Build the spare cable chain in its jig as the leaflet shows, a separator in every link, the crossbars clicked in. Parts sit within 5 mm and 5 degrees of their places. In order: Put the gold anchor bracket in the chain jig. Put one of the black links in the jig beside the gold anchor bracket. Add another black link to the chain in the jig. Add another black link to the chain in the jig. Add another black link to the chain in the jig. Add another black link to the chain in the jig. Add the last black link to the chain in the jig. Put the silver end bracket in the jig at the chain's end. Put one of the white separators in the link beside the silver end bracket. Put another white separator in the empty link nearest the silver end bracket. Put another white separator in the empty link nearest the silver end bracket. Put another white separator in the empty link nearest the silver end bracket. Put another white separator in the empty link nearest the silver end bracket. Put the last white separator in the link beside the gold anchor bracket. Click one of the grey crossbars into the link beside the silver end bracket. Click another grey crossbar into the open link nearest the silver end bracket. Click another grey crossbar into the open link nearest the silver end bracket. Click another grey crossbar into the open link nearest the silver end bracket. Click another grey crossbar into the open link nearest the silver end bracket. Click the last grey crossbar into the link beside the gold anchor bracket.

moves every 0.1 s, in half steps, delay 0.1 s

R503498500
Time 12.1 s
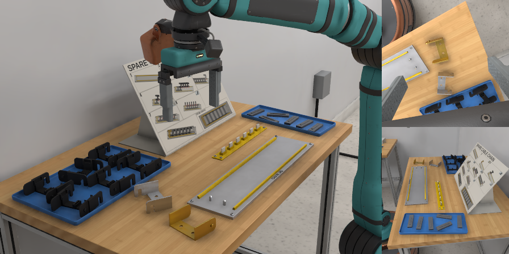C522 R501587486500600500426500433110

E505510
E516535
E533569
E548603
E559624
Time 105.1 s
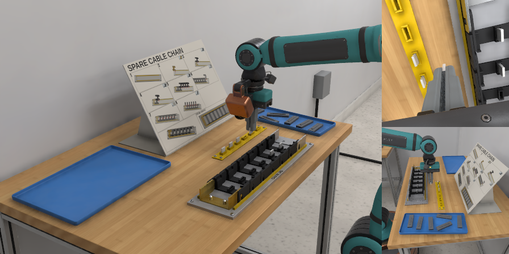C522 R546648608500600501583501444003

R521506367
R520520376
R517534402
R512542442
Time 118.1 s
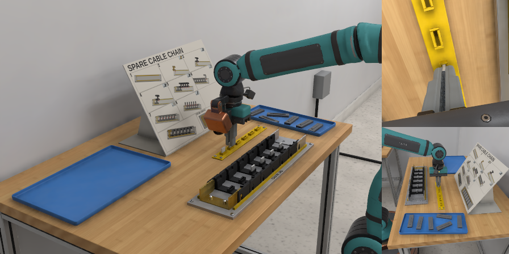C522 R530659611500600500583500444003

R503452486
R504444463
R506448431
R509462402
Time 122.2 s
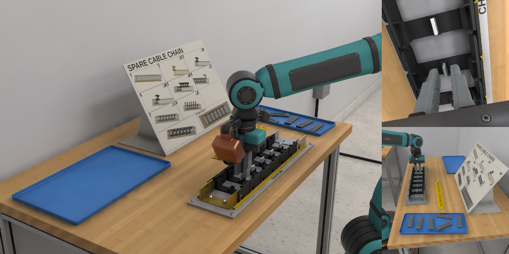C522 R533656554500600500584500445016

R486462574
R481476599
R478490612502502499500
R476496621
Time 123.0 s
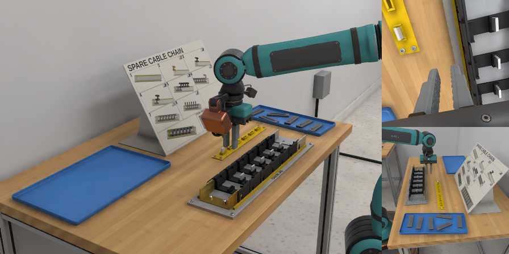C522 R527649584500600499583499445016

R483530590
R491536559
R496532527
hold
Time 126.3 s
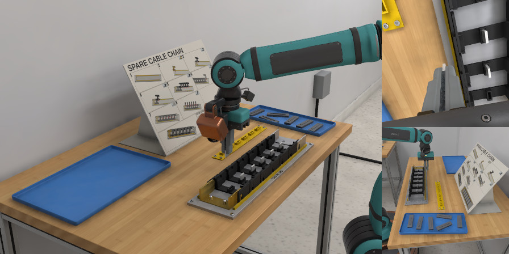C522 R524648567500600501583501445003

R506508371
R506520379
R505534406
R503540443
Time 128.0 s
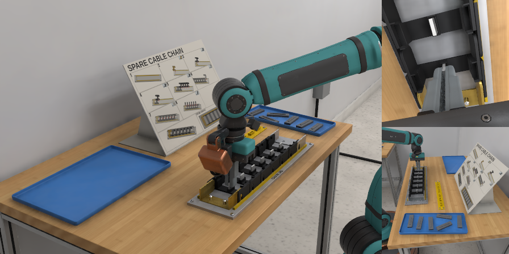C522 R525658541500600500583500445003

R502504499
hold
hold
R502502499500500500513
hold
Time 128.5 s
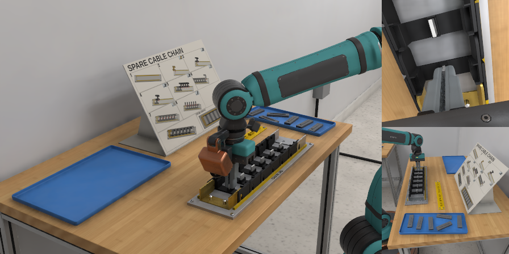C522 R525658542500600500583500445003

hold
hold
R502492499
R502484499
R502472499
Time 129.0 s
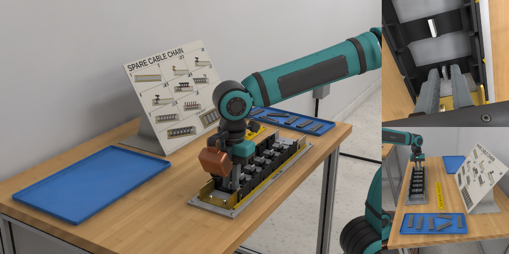C522 R525659541500600500583500445016

R502462499
R512456514
R527456540
R545462571
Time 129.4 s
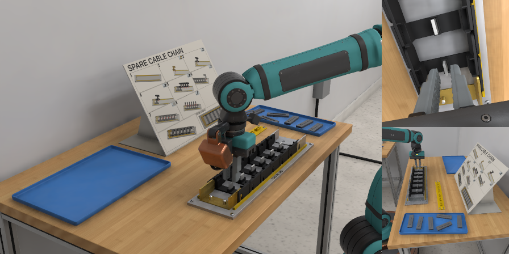C522 R526653542500600500583500445016

R559474595500502500500
R568488609500504500500
R571496614500506500500
R573500615
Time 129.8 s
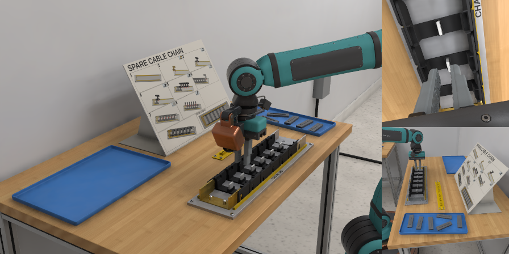C522 R535649558500600499583500444016

R572498615502506499500
R573498615
R571500614503506500500
R571500614503506500500
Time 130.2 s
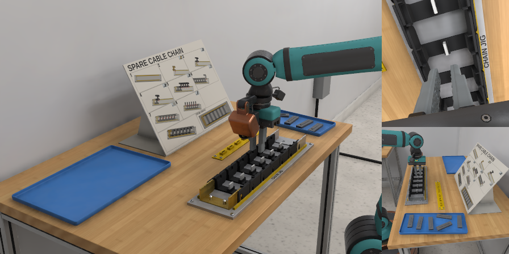C522 R547649578500600499581499441016

R571500617
R572500616503506498500
R573500615
R572500616503506498500
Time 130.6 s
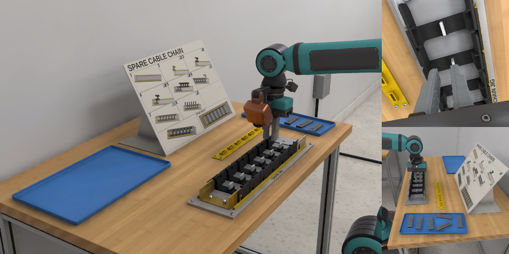C522 R559649597499600499579500439016

R572500617503506498500
R572500616503506498500
R572500617503506497500
R573498616
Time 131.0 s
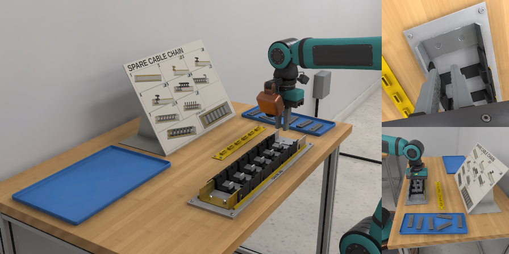C522 R571649617499600499577500436016

R572498617502504499500
R571500618502506499500
R572502618
R569510612503506497500
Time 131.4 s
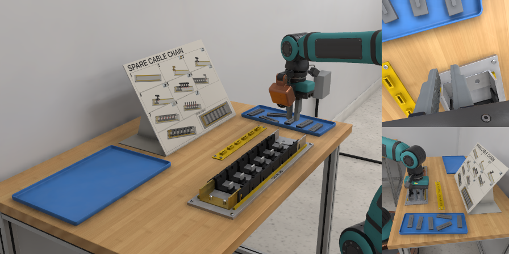C522 R582649637499600499575500434016

R565524606
R554538583
R534542555
R517536525
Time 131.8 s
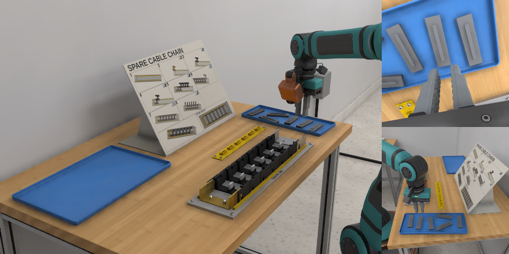C522 R593653653499600499574500432016

hold
hold
hold
hold
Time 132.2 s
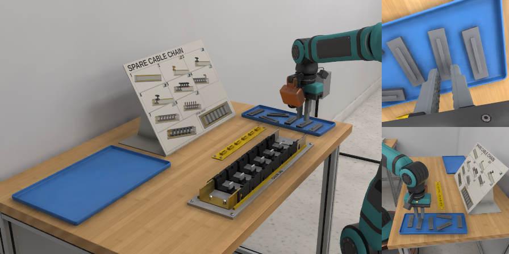C522 R594657655500600500574500432016

R507500505
R512502510500502500500
R516502515
R515504516
R512506510
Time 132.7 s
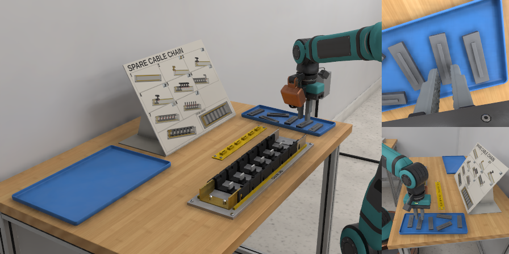C522 R595657657500600500573500432016

R507510504
R501516499
R500520497
R499516499
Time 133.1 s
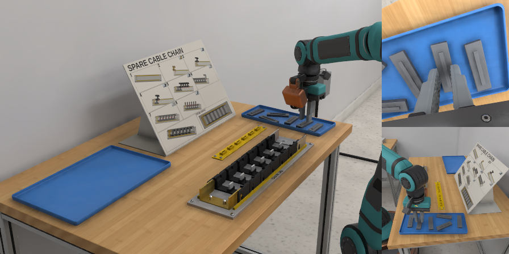C522 R597659658500600500573500432016

R500508500500500500484
R501502499
R501502499
hold
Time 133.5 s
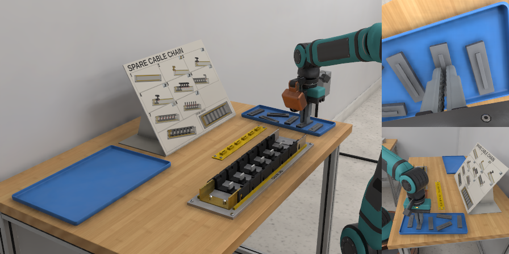C522 R596661658500600500573500432005

R501500499
R501486499
R500470494500502500500
R492444483500514500500
R481430463500530500500
R466434433500552500500
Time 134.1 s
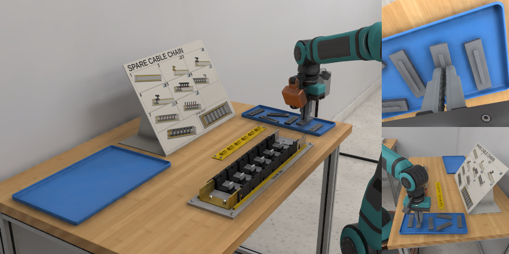C522 R596657658500600500572500430005

R453448410500570500500
R443470391502582501500
R440484385501588503500
R440492384499590502500
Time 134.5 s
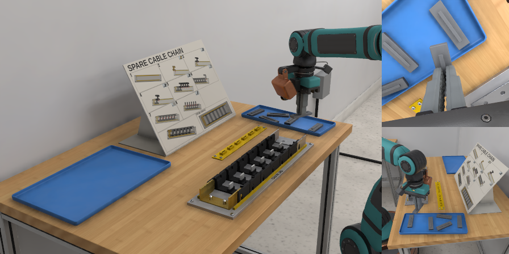C522 R589648645501600500542500409005

R439496382499590502500
R437498384500590502500
R438500382500588502500
R441502385498584502500
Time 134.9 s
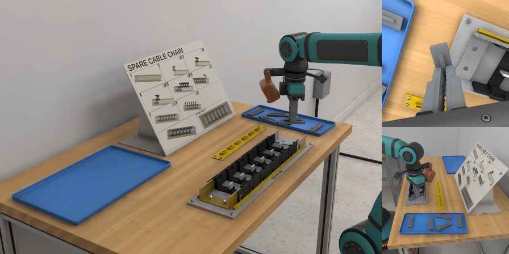C522 R578647625501600501491501400005

R445506394498574502500
R457514418499554503500
R471520445499530503500
R485516472
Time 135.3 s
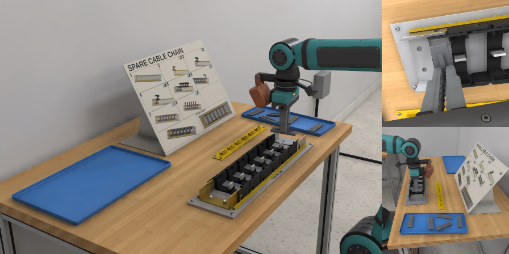C522 R570648609501600501452501413005

R492508488498504501500
hold
hold
hold
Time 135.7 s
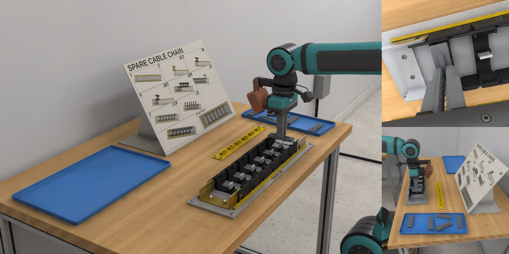C522 R567650604500600500444500417005

R502500499
R501504497
R501510497
R501514497
R502518499
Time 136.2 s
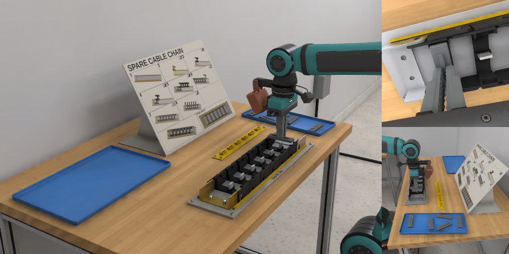C522 R567651604500600500444500417005

R502522499
R500522500
R500522500
R500522500
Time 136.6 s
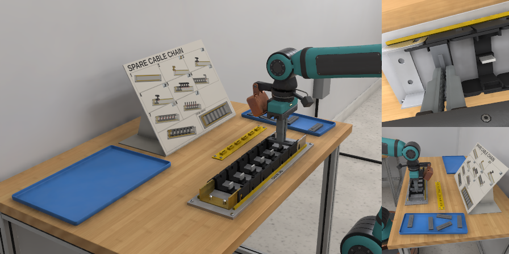C522 R567654604500600500444500417005

R500520500
R500508500
R500496500
R500494500
hold
R502494499
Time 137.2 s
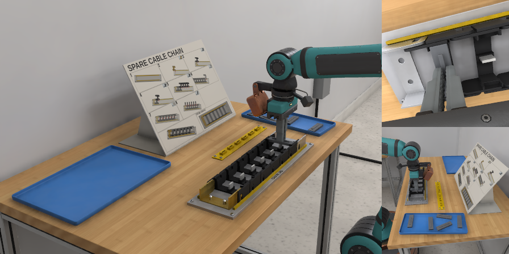C522 R567653604500600500444500417005

hold
hold
hold
hold
R499500498
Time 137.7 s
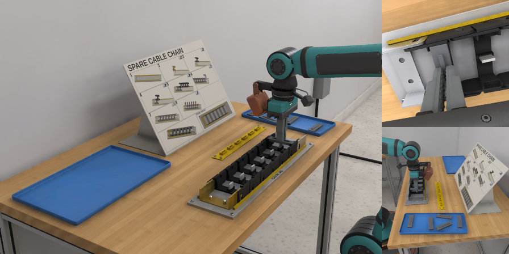C522 R567653604500600500444500417005

R499502498500500500511
hold
R502502499
R502500499
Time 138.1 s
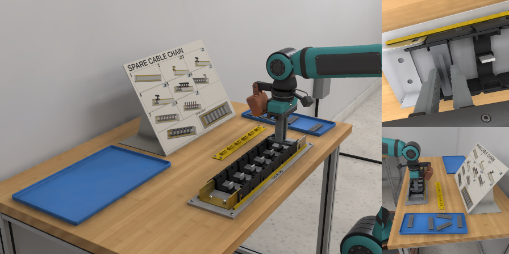C522 R567654604500600500444500417016

R502498499
R502486499
R501474504
R501462530500502500500
R501460565500506500500
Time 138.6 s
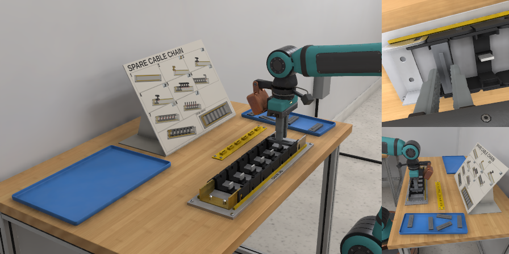C522 R567651604500600500444500417016

R501472601500510500500
R501484624500514500500
R500494638500518500500
R501498642502518499500
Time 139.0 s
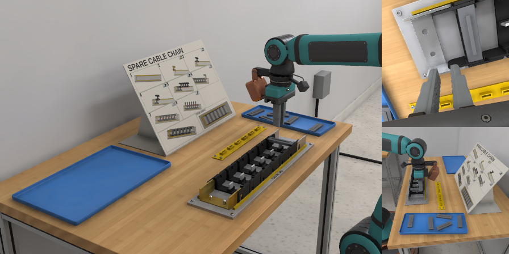C522 R567647618499600500440499420016

R502500644502520499500
R502500642502518499500
R503502642501520499500
R503508640501518499500
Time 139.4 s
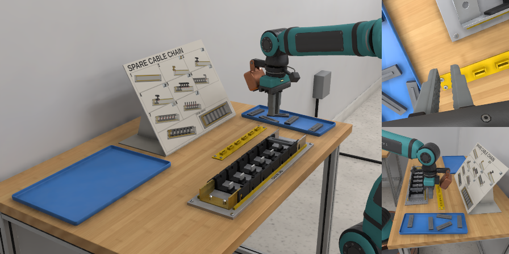C522 R567647642499600499431499427016

R504526632501518499500
R502544615503514500500
R503552578503510500500
R502548541
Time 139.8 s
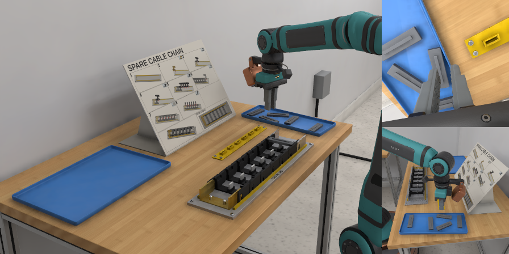C522 R567651666500600499424499435016

R503530513
hold
hold
hold
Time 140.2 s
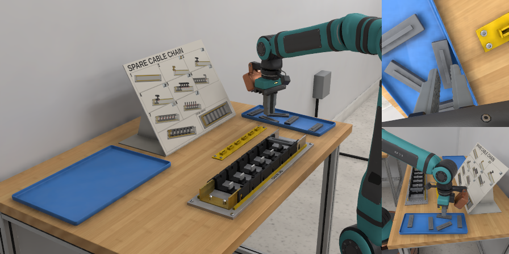C522 R567657670500600500423500436016

R502502501
R505506504500502500500
R506508502
R504510501
R501516498
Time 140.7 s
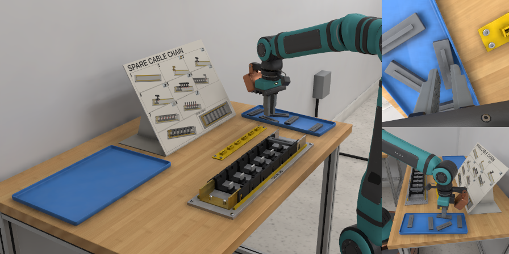C522 R568658670500600500422500437016

R501520498
R501518498
R501510498
hold
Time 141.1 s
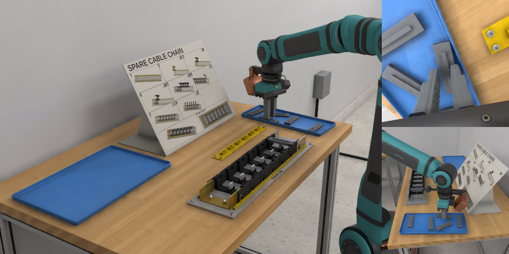C522 R568661670500600500422500437016

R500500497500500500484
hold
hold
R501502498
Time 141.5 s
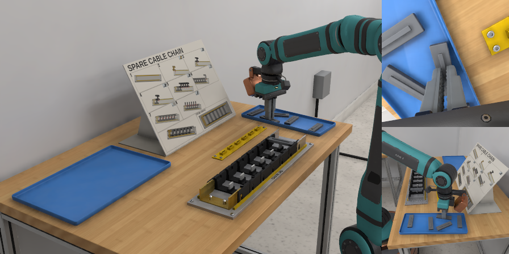C522 R568661670500600500422500437005

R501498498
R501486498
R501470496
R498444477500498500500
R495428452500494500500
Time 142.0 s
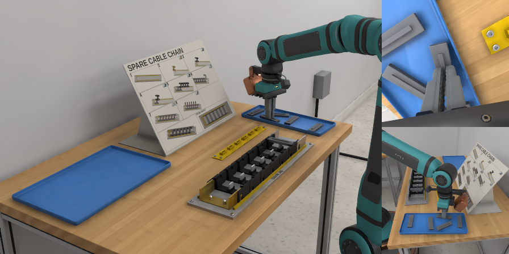C522 R568660670500600500422500437005

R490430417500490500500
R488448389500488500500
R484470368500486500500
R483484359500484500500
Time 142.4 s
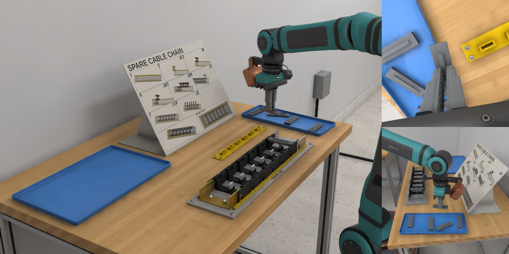C522 R566649659500600500425500433006

R483494356499484501500
R484498356499484501500
R483500357499484501500
R484498357497484500500
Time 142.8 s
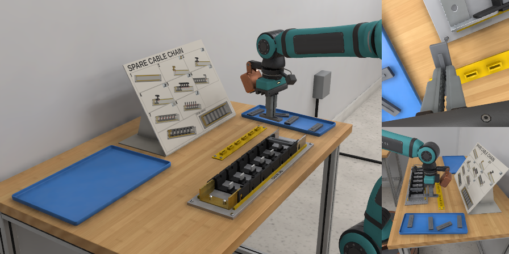C522 R564647635500600501432501427005

R483500357497484500500
R485500358497484500500
R483502362498486501500
R486504370498486501500
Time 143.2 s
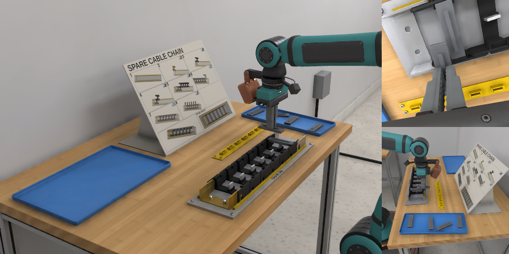C522 R560647611501600501439501421005

R490512398
R493518431
R496518466
R497510485
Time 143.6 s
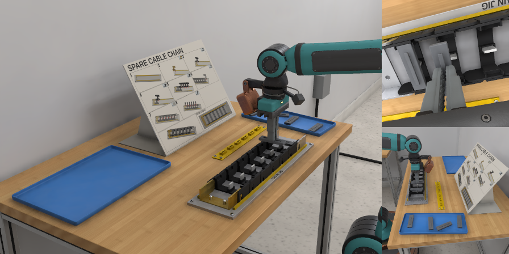C522 R559649593500600501444501417005

R499502496
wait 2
R500500500
R500504500
R500508500
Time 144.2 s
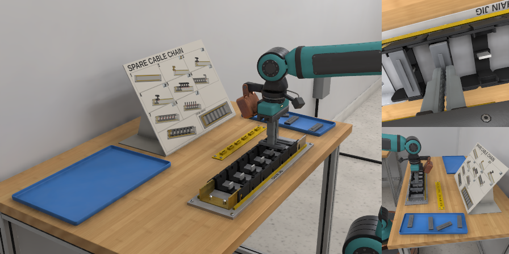C522 R558650591500600500444500417005

R502514499
R502518499
R501522497
R499522498
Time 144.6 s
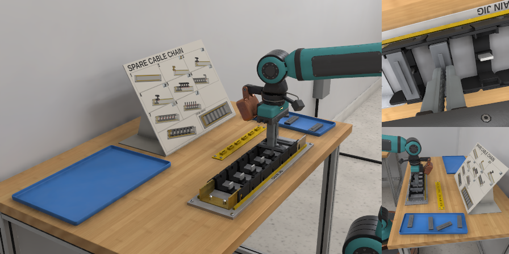C522 R558652591500600500444500417005

R499522498
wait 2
R500508500
R500496500
R500492500
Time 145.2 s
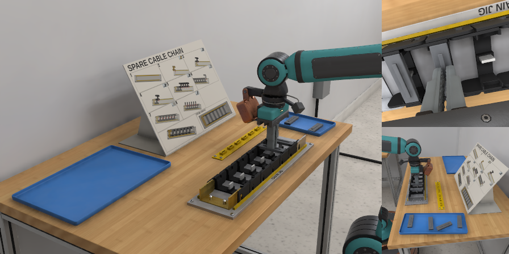C522 R558654591500600500444500417005

hold
hold
hold
hold
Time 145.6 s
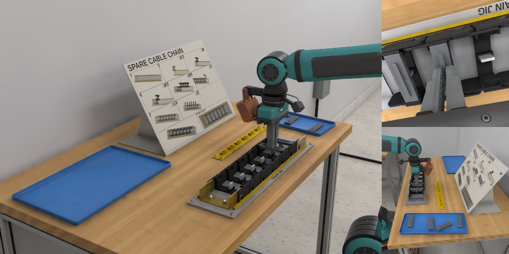C522 R558653591500600500444500417005

R501500497
R501502497500500500511
hold
R500502500
R500500500
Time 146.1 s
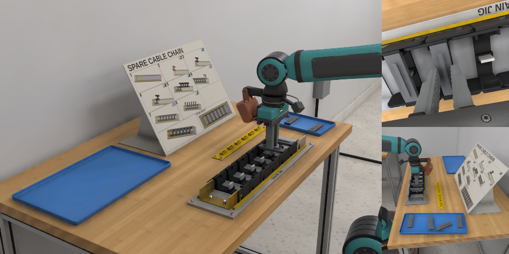C522 R558653591500600500444500417016

R500498500
R502486499
R504474502500498500500
R520462523500490500500
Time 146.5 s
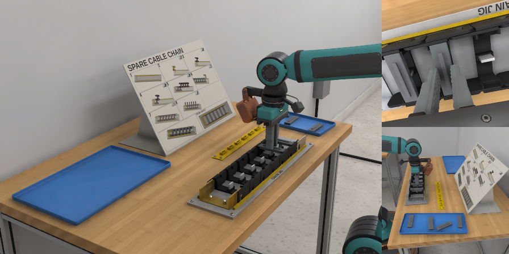C522 R558653591500600500444500417016

R538460546500476500500
R559470572500456500500
R570482586500438500500
R576494596500426500500
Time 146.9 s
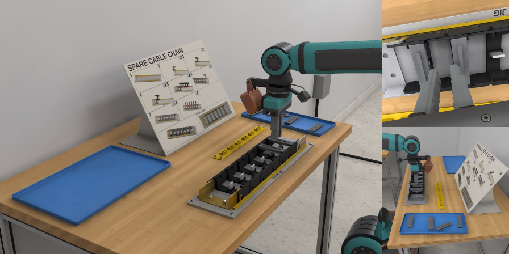C522 R563647598500600500454500411016

R581498599502420499500
R582500602502418499500
R584500603502416498500
R585500606502416498500
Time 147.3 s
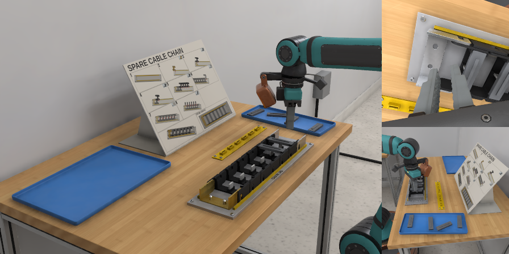C522 R576646614499600499497499400016

R584500606502416498500
R585502607502416498500
R586506605503416499500
R580524598502422496500
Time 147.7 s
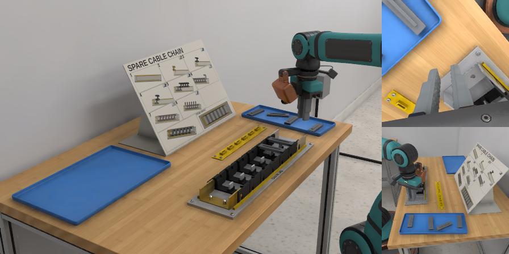C522 R588646630499600499539500408016

R572542587502430497500
R552552562503450497500
R530550535501472499500
R513534513
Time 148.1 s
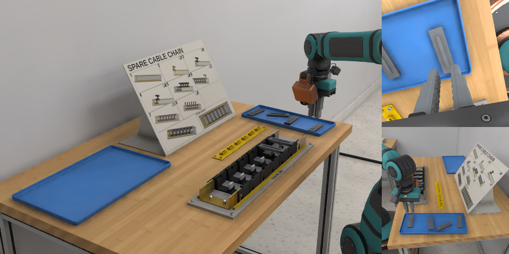C522 R602652647499600499577500437016

hold
hold
hold
R500506500
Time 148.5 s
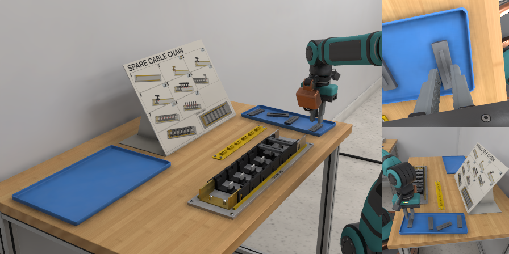C522 R604657649500600500580500440016

R499514498
R500522497
R500524497
R502518499
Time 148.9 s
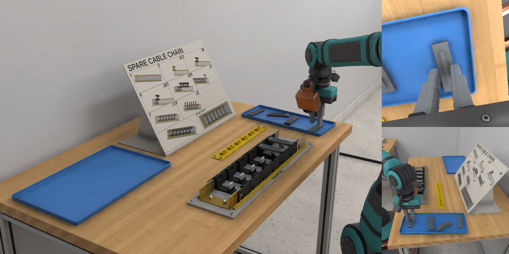C522 R603659649500600500580500440016

R502510499500500500484
hold
hold
hold
